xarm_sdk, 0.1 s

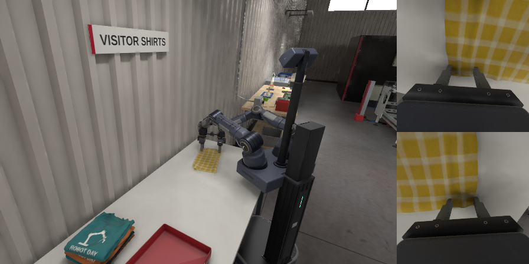R 556 53 14, 1 1 -100, 75 -66 0, 51. L 655 174 14, 0 0 -100, -75 66 0, 52. Base. Camera -775 1093 889, 79 -48 -39, -51 -86 4
right.set_servo_cartesian([556.1, 52.5, 13.6, 179.9, -0.5, 49.0])
right.set_gripper_position(392)
left.set_servo_cartesian([654.8, 173.9, 13.8, -179.9, 0.1, -131.1])
left.set_gripper_position(399)
base.move(0.0, 0.0, 0.0)

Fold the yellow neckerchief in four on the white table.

right.set_servo_cartesian([555.0, 51.8, 9.9, 179.9, -0.5, 49.1])
right.set_gripper_position(377)
left.set_servo_cartesian([654.0, 174.0, 9.9, -180.0, 0.0, -131.1])
left.set_gripper_position(368)
